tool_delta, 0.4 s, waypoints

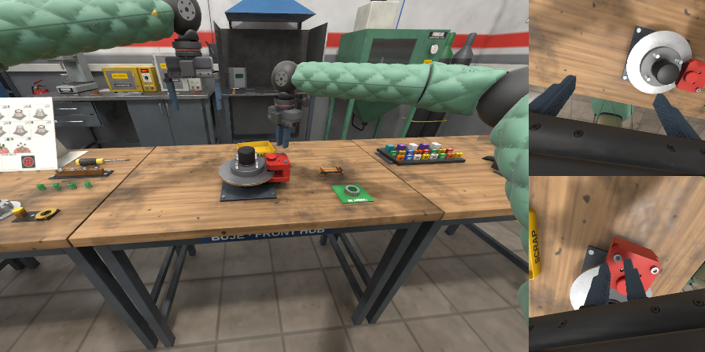R 65 261 643, 0 100 0, 63 0 -78, 20. L -193 121 581, 0 100 0, 99 0 10, 110. Base. Head -6 31. Camera 409, 0 53 85, 100 0 0

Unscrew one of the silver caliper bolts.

R502502529500500501500 L500501500 B500500500
